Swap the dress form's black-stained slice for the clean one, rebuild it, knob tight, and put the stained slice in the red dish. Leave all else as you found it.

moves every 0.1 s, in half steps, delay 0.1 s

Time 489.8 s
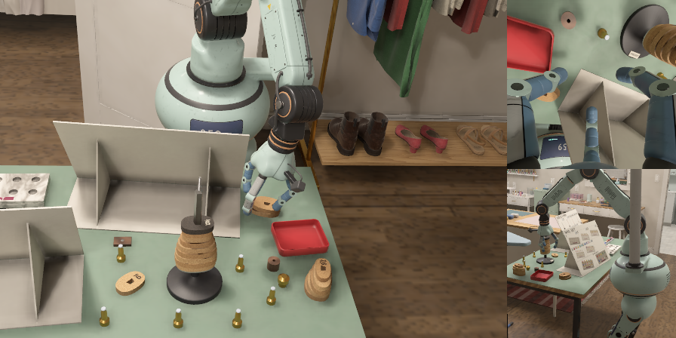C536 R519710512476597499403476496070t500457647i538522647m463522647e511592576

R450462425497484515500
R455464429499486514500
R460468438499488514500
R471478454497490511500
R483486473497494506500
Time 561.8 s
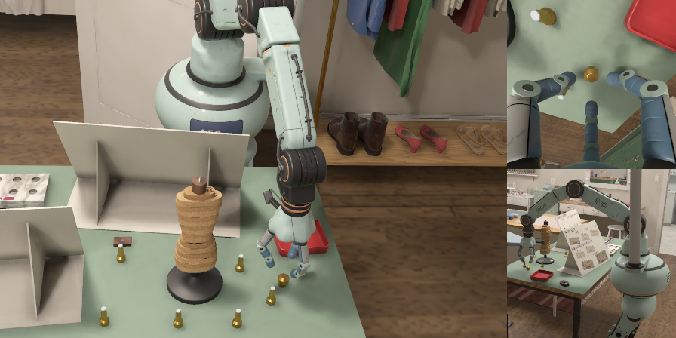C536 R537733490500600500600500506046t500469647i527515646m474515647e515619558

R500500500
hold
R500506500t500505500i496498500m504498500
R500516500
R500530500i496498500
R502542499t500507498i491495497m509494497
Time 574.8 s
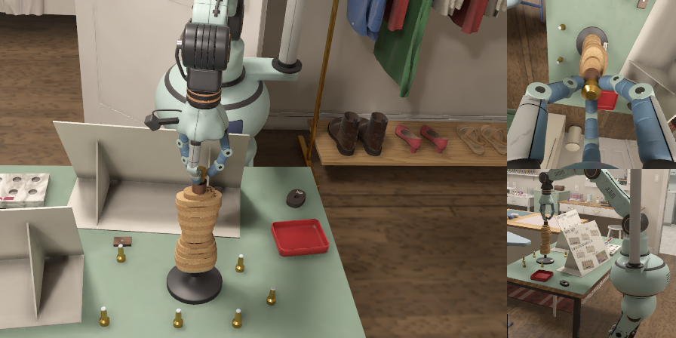C536 R489674487500600500521500598023t500480647i516510647m483510647e491593573

R500502500502544499500t500514493i484491490m516491490
R500502500502582499500t500522489i475486483m524486483
R500500500500600500500t500522488i474486482m525485482
R500498500500604500500
R500498500499604498500i474487482m524484483
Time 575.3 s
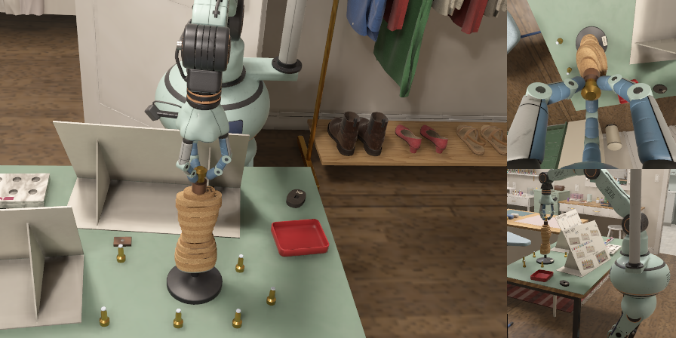C536 R489675487500600500566500575019t500482646i515508646m485510646e491593572

R500498500499604498500
R500498500500604500500t500520489
R500498500502604499500
R500498500501606497500
R500498500499604498500
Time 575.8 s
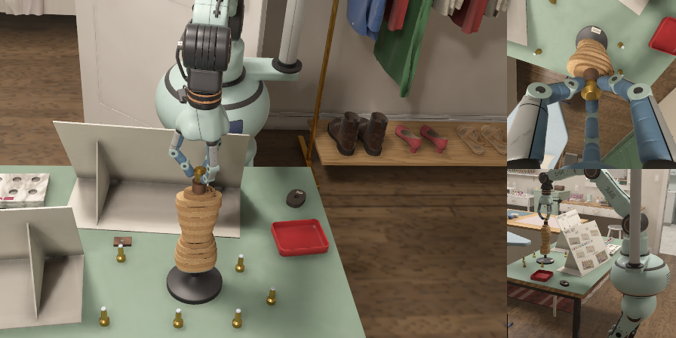C536 R489675487500600500599500488019t500482646i515508646m485510646e491593572

R500498500500606500500
R500498500500604500500
R498498501500604500500
R498498501499604498500
R498498501501602497500
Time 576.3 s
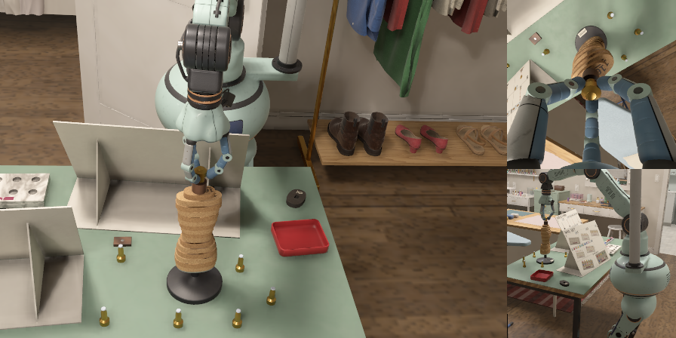C536 R489675487500600500545500411019t500482646i515508646m485510646e491593572

R498498501502604499500
R498498501500606500500t500520490i473487482m524483483
R498498501500604500500
R499498503499604498500
R499498503499604498500
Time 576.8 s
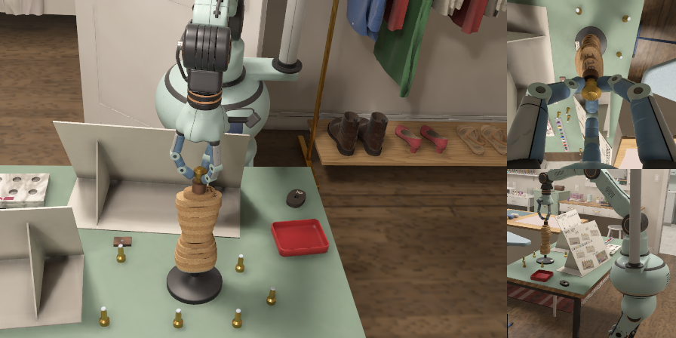C536 R489675487500600500452500412019t500482646i515508646m485510646e491593572

R499498503500604500500
R499498503502604499500
R499498503502604499500
R499498503500604500500i473488482m523482483
R501498502500604500500
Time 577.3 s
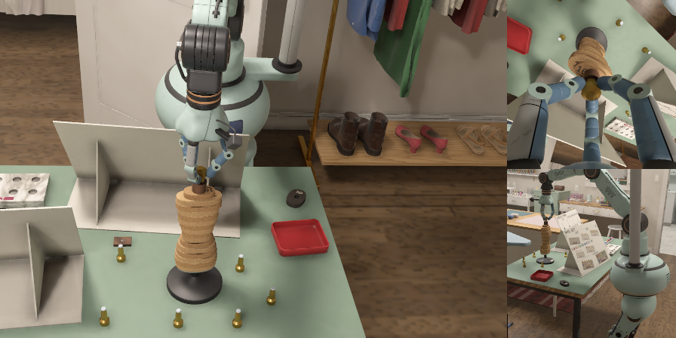C536 R489675487500600500400500491019t500482646i515508646m485510646e490593572

R501498502499604498500
R501498502500604500500
R501498502500604500500
R501498502500604500500
R501498502499598498500t500515492i479490487m518486488
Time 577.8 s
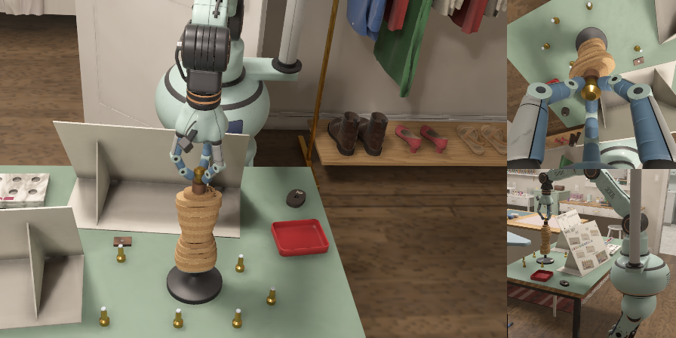C536 R489675487500600500436500577019t500482646i515508646m484509646e491593572

R501498502500566500500t500505498i493497497m507495497
R501498502500532500500t500499500i501500500m499500500
R503498501500512500500t500497500i503502500m498502500
Rt500496500i504503500m496502500
R500500500t500494500i505505500m494503500
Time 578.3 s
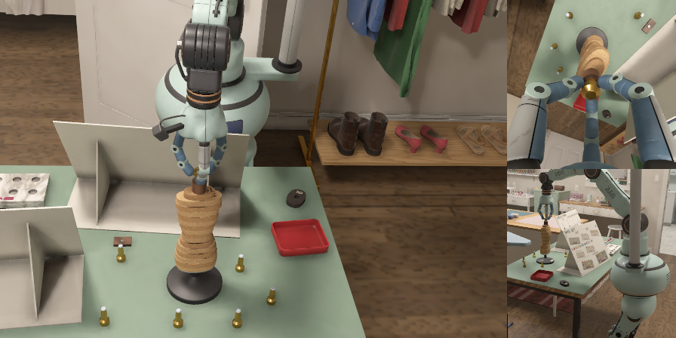C536 R489675487500600500483500599024t500479647i517509647m483510647e491593573

Rt500496500m496502500
Ri503502500
R500500500500480500500i501500500
R500500500500438500500
R500500500500408500500
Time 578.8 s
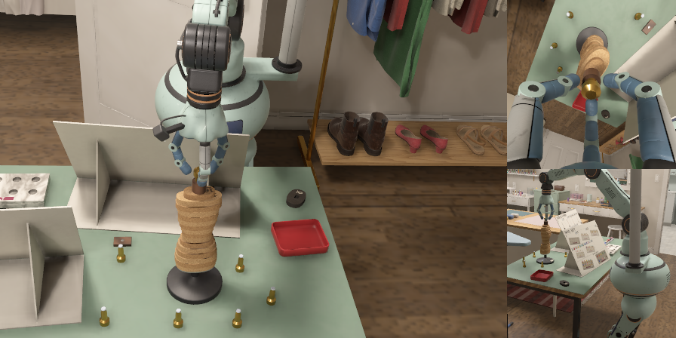C536 R489675487500600500477500597035t500474647i522513647m478513647e491593573

R500500500500396500500
R500500500501394502500
R500500500501394502500
R500500500500396500500
R500500500500396500500
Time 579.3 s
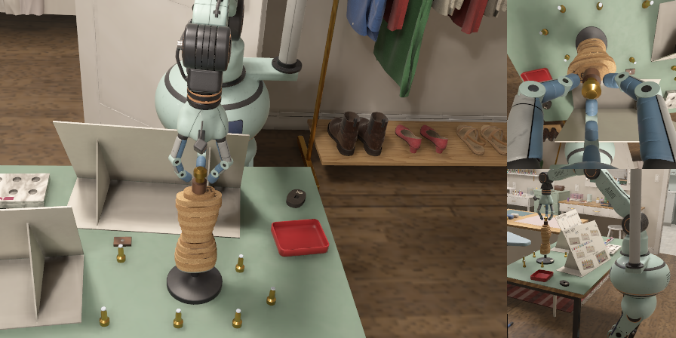C536 R489675487500600500408499540035t500474647i522513647m478513647e491593572

R500500500498396501500
R500500500498394501500
R500500500500394500500
R500500500500394500500
R500500500500396500500
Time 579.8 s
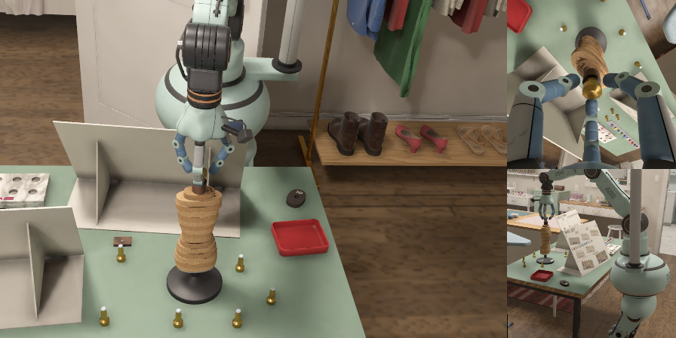C536 R489675487500600500416500446035t500474647i522513647m478513647e491593573

R500500500501396502500
R500500500501394502500
R500500500500396500500
R500500500500394500500
R500500500498394501500
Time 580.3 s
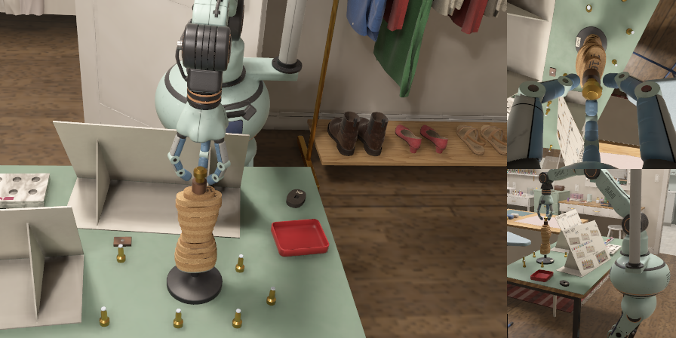C536 R489675487500600500498500400035t500474646i522513647m478513647e491593572

R500500500498396501500
R500500500501396502500
R500500500501394502500
R500500500500396500500
R500500500500396500500
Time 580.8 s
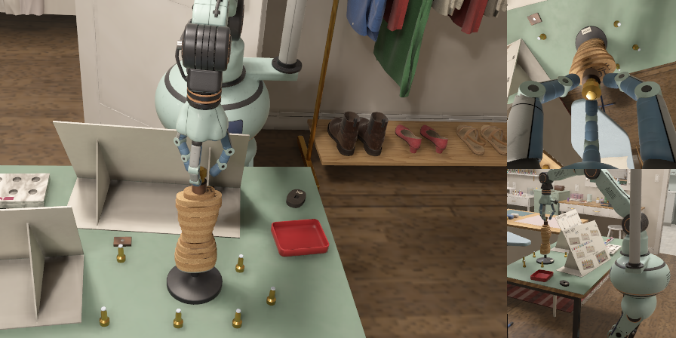C536 R489675487500600500583500444035t500474647i522513647m478513647e491593572

R500500500498396501500
R500500500498394501500
R500500500501394502500
R500500500501396502500
R500500500498394501500
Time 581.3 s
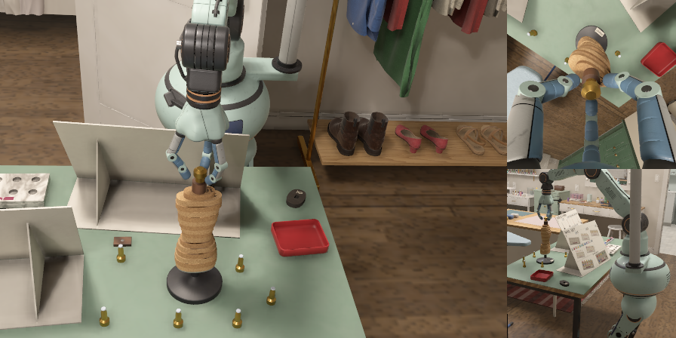C536 R489675487500600500593500537035t500474647i522513647m478513647e491593572

R500500500498394501500t500505500i495497500m504497500
R500500500500394500500
R500500500500414500500t500505500i495497500m504498500
R500500500500456500500t500505500i495497500m505498500
Rt500505500i495497500m505498500
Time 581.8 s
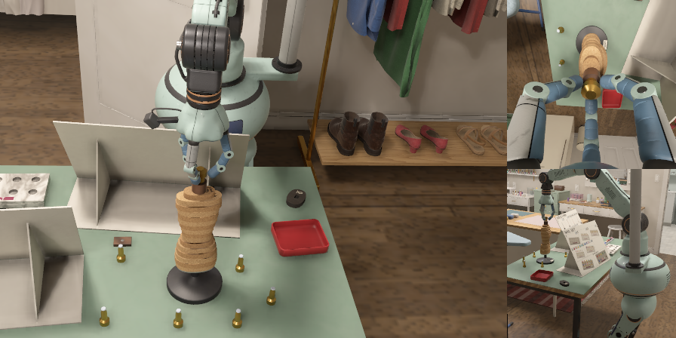C536 R489675487500600500526500597026t500479647i518510647m482510647e490593572

Rt500500499i499499500m505497500
R500500500500520500500t500507497i490494495m509495496
R500502500500560500500t500516492i480489488m518490489
R500500500500592500500t500518492i478488486m520488487
R500500500500602500500m518488488
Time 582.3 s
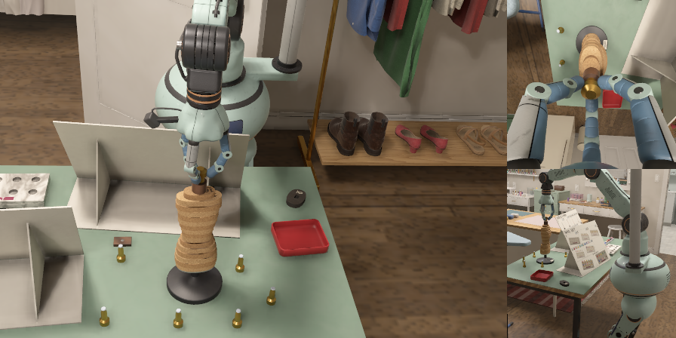C536 R489675487500600500540500592021t500481646i516508647m485510647e491593572

R498500501500604500500t500518491i477488485m520486486
R498500501500606500500t500520490i474486483m523485484
R500500500502604499500t500521489i474485482m524484482
R500500500501604497500
R498498501499604498500
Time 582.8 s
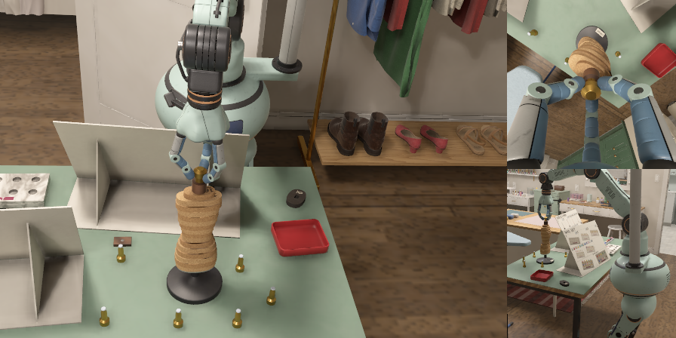C536 R489675487500600500598500519019t500482646i515509646m485509646e491593572

R498498501500604500500
R498498501502604499500
R498498501502604499500
R499498503500604500500
R501498502499604498500
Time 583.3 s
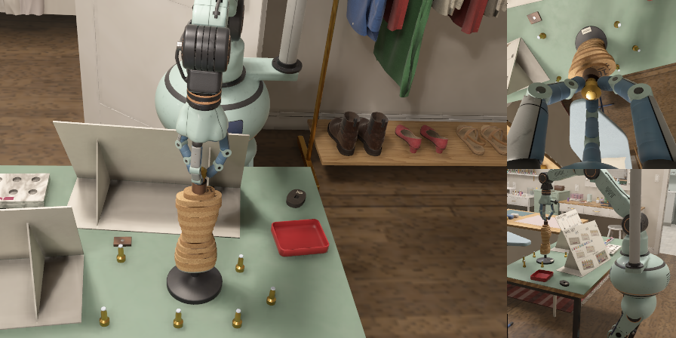C536 R489675487500600500571500430019t500482646i515509647m485510646e491593572

R499498503499602498500
R498498501500606500500
R501498502500604500500
R501500502499604498500
R499498503499606498500
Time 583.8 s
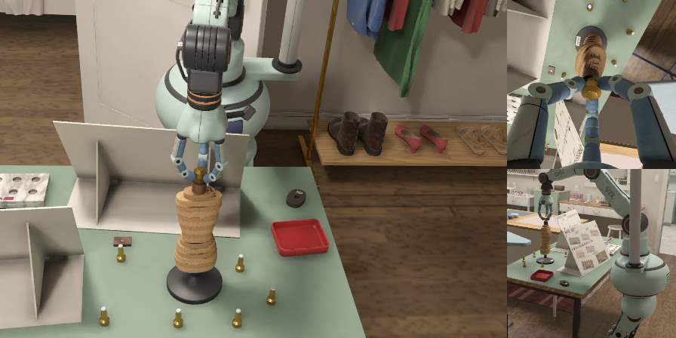C536 R489675487499600500482500402019t500482646i515509647m485510646e491593572

R499498503501604497500m523482482
R501498502500604500500
R501498502500604500500
R501498502500604500500
R501498502499604498500
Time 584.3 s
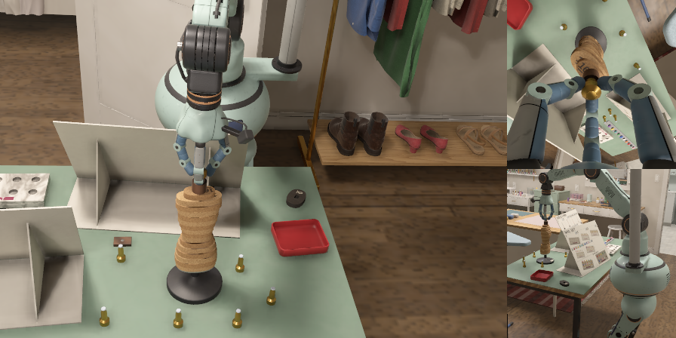C536 R489675487500600500413500451019t500482646i515509647m485509646e491593572

R501498502499604498500
R501498502500604500500
R501498502500604500500
R501498502500604500500
R500498500500604500500
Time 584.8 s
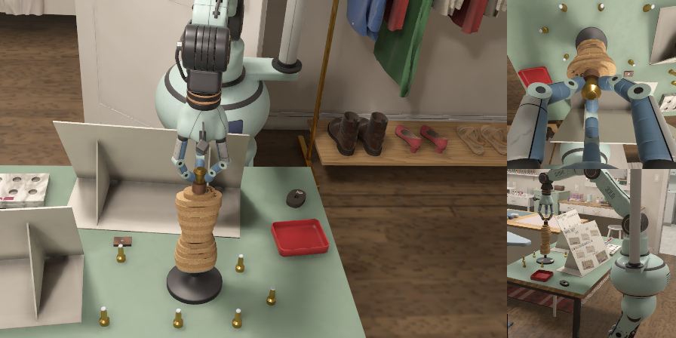C536 R489675487500600500415500553019t500482646i515508646m485509646e491593572

R500498500500606500500
R500498500499588498500t500512495i485491492m513490492
R500498500499552498500t500501500i499499500m502499500
R500498500500522500500t500498500i502501500m499501500
Rt500496500i503502500m497502500
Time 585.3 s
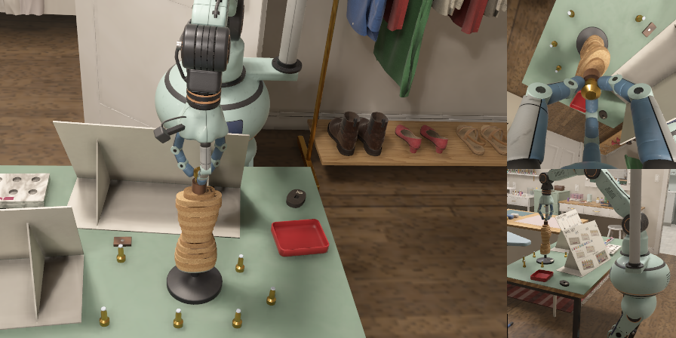C536 R489675487500600500479501598021t500481647i516509647m484510647e490593573

Rt500494499i506504499m494502499
Rm494502499
Rt500497500m496502500
R500502500500480500500i501501500
R500502500500440500500
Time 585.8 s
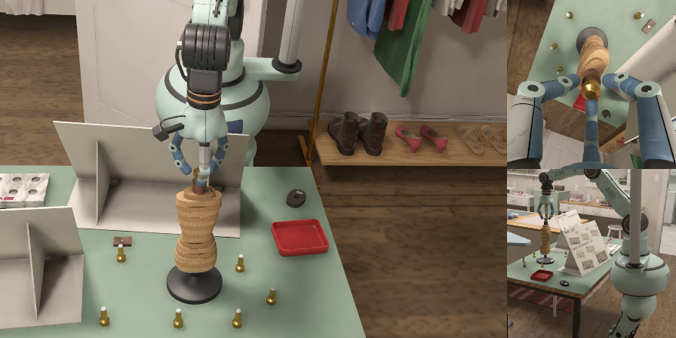C536 R489675487500600500482500598035t500474646i522513646m478513646e491593572

R500500500500408500500
R500498500501396502500
R500500500501394502500
R500500500500394500500
R500500500500396500500
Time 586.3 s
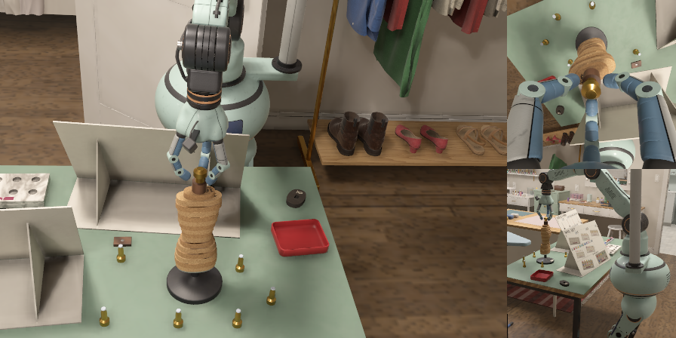C536 R489675487500600500424500565035t500474647i522513646m478513646e491593572

R500500500500396500500
R500500500500396500500
R500500500498394501500
R500500500498394501500
R500500500500394500500
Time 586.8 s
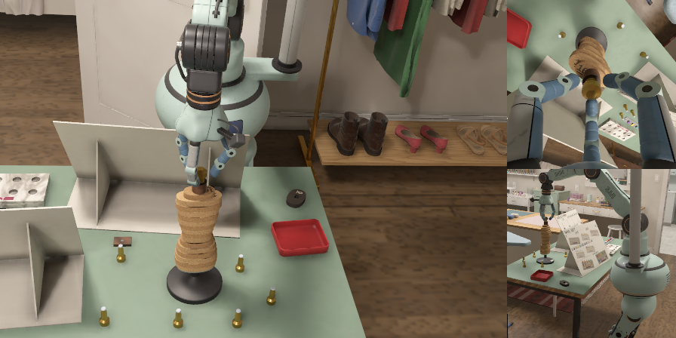C536 R489675487500600500407500464035t500474647i522513646m478513646e491593572

R500500500501394502500
R500500500501396502500
R500500500500396500500
R500500500500396500500
R500500500500396500500
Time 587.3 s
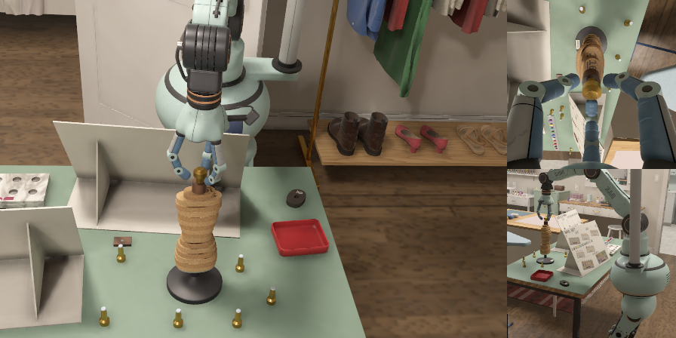C536 R489675487500600500479500402035t500474647i522513646m478513646e491593572

R500500500500396500500
R500500500498394501500
R500500500499396503500
R500500500501396502500
R500500500500394500500
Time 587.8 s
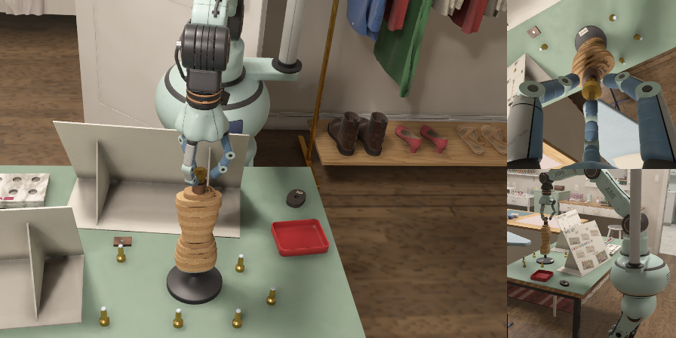C536 R489675487500600500569500428035t500474647i522513646m478513646e491593572

R500500500500394500500
R500500500498394501500
R500500500499396503500
R500500500501396502500
R500500500500394500500
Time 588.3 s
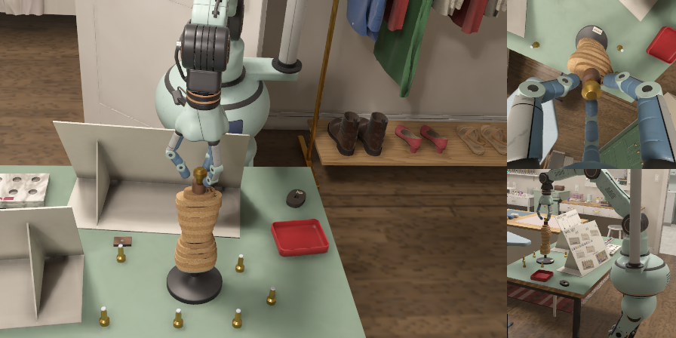C536 R489675487500600500598500518035t500474647i522513646m478513646e491593572

R500500500500396500500
R500500500498396501500t500505500i496498500m504497500
R500500500498396501500
R500500500500416500500t500505500i496498500
R500500500500456500500t500505500i496497500m504498500
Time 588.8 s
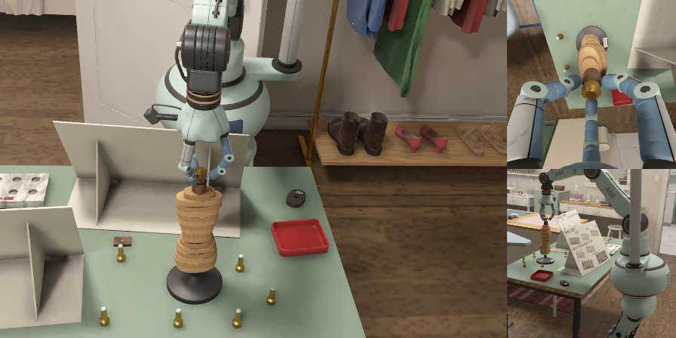C536 R489675487500600500540500592029t500478647i520512646m480511647e490593572

Rt500505500i496497500m504498500
Rt500499500i496497500m504498500
R501500502500520500500t500504498i496498498m504498498
R501500502500560500500t500512494i486492492m514492492
R500500500500592500500t500521489i477488485m522487485
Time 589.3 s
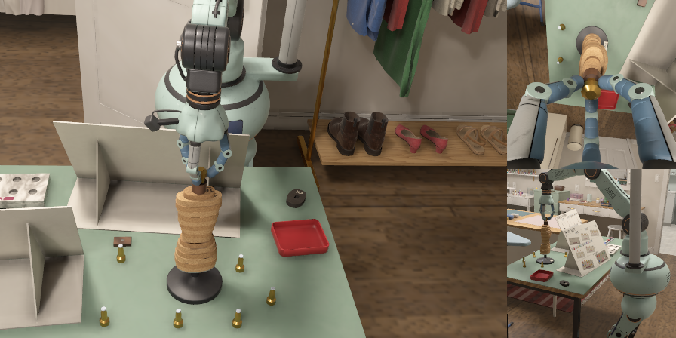C536 R489675487500600500526500596023t500480647i517509647m483510647e490593572

R500500500500604500500t500523488i474487483m524485483
R500498500502604499500t500521489
R500498500502604499500
R500498500500604500500
R501498502500604500500m523484484
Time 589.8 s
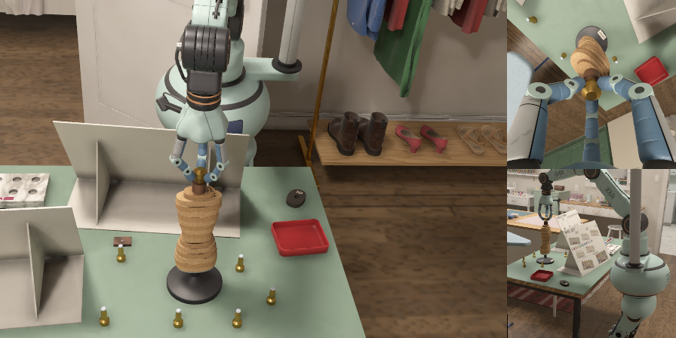C536 R489675487500600500593500538019t500482646i516508646m485510646e491593572

R501498502499606498500
R500498500499606498500
R500498500500604500500
R500498500502604499500
R500498500501606497500
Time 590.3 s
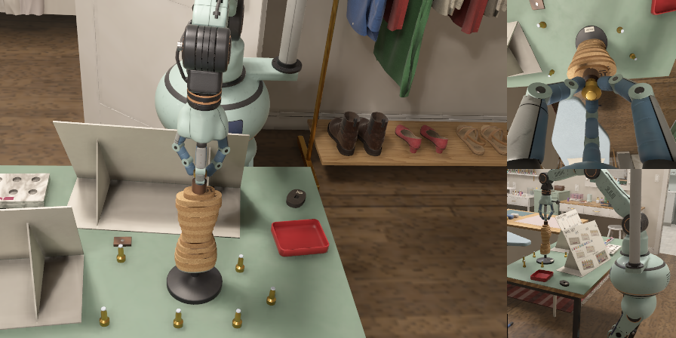C536 R489675487500600500583500445019t500482646i515508646m485510646e491593572

R498498501499606498500
R498498501500604500500
R500498500500604500500
R500498500499604498500
R499498503499604498500
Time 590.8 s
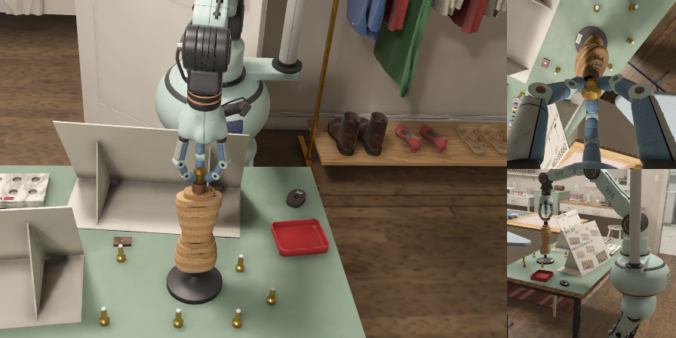C536 R489675487500600500501500400019t500482646i515508646m485510646e491593572

R498498501500604500500i475488483m523483483
R500498500500604500500
R499498503499604498500
R499498503499604498500
R498498501500604500500
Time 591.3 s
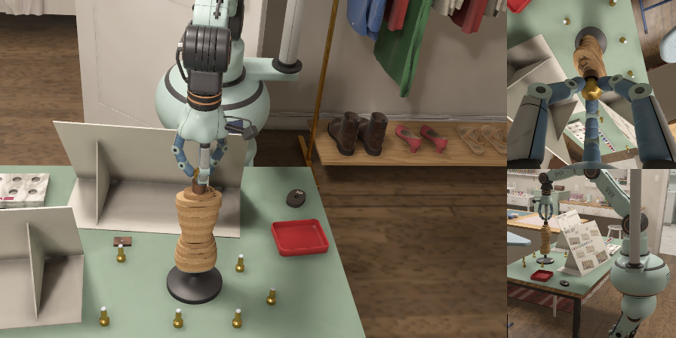C536 R489675487500600500423500436019t500482646i515509646m485509646e491593572

R500498500500604500500
R499498503499604498500
R499498503499602498500
R501498502502604499500
R501498502502604499500
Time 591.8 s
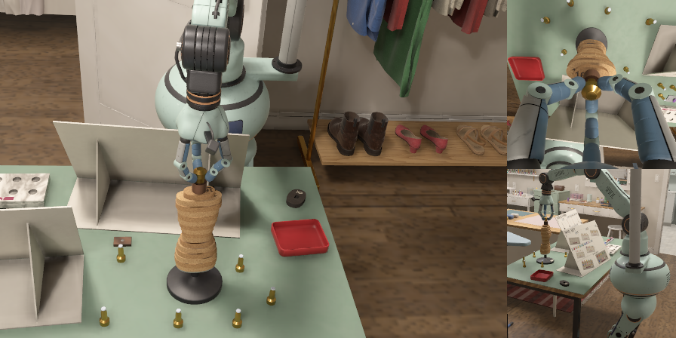C536 R489675487500600500407500536019t500482646i515508646m485509646e490593572

R501498502500606500500m522482484
R501498502500604500500
R501498502500588500500t500512495i485493492m513490492
R501498502500552500500t500501500i498499500m502499500
R501498502500522500500t500498500i502501500m499501500
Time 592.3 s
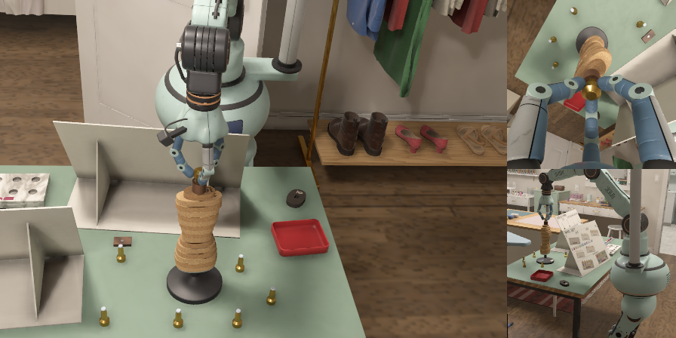C536 R489675487500600500473500596020t500482646i515508646m484509646e491593572

Rt500497500i503502500m497502500
Rt500495499i504503499m495502499
Rt500495500i505504500m495502500
Ri503503500
R500500500500480500500
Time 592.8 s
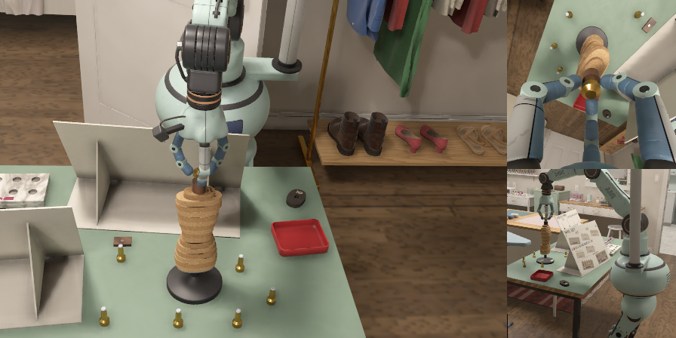C536 R489675487500600500483500599031t500476646i520511646m480512646e491593572

R500500500500440500500
R500500500500408500500
R500500500500396500500
R500500500498394501500
R500500500498394501500
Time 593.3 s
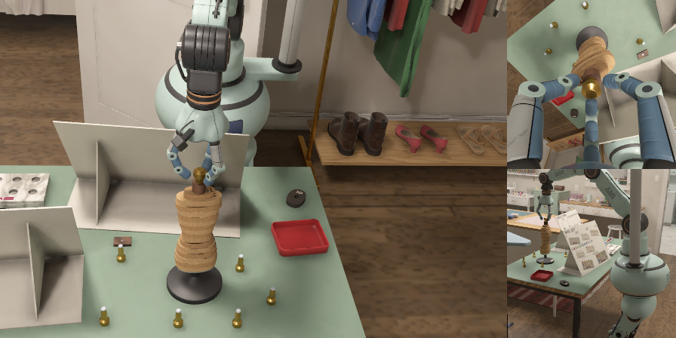C536 R489675487500600500431500572035t500474647i522513646m478512646e491593572

R500500500501394502500
R499500498501394502500
R499500498500394500500
R500500500500396500500
R500500500500394500500
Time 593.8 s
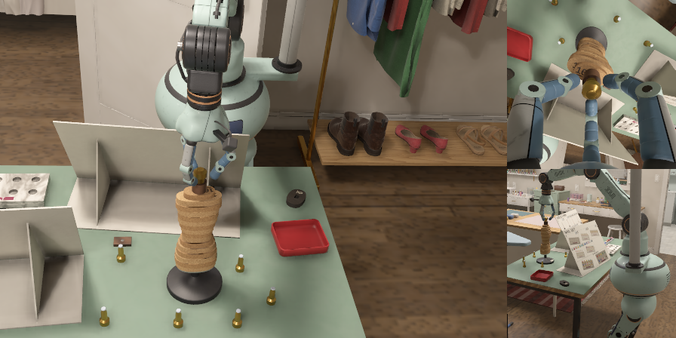C536 R489675487500600500402500483035t500474647i522513646m478512646e491593572

R500500500500396500500
R500500500500396500500
R500500500498394501500
R500500500498394501500
R500500500500394500500
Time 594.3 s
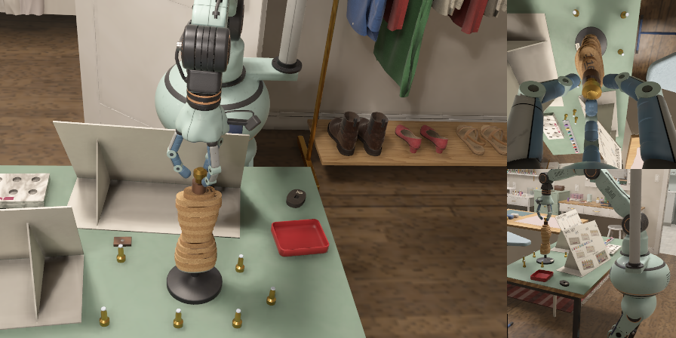C536 R489675487500600500460500408035t500474647i522513646m478512646e491593572

R500500500501396502500
R500500500501396502500
R500500500500394500500
R500500500500396500500
R500500500498396501500
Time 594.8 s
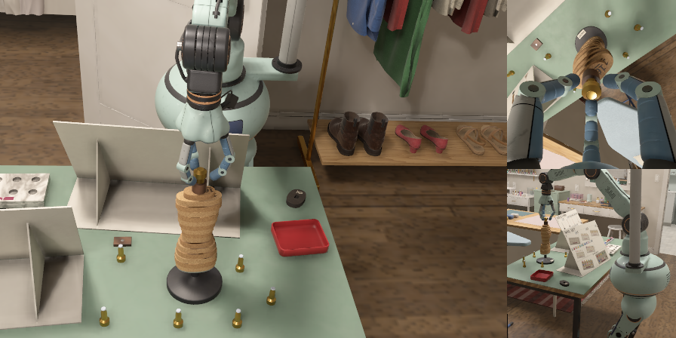C536 R489675487500600500546500411035t500474647i522513646m478512646e490593572

R500500500498394501500
R500500500501394502500
R500500500501394502500
R500500500500394500500
R500500500498396501500
